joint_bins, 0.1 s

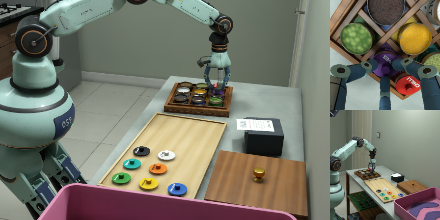R joints -30 53 61 -5 59 -78, 550 325 872, 1 0 -100, -33 94 0, 27, tips 0 -21 146, 19 11 147, -19 11 146. Torso joints 271. Base. Camera 764 -1198 1484, -25 87 -42, 96 27 0

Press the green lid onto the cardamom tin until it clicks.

131 121 138 128 125 126 49 128 128 128 128 128 128 128 128 128 128 128 128 128
